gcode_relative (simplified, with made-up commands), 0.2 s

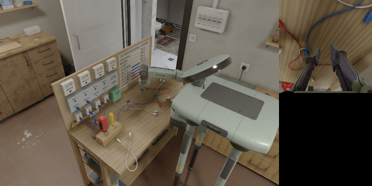R 672 -209 905, 11 -23 -97, 91 41 0, 27. Base. Camera -125 860 1919, 49 -62 -62, -78 -63 1

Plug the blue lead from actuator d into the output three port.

G91 G1 X-22.5 Y-43.0 Z-13.4 A0.0 B-0.4 C-9.1 S27.4
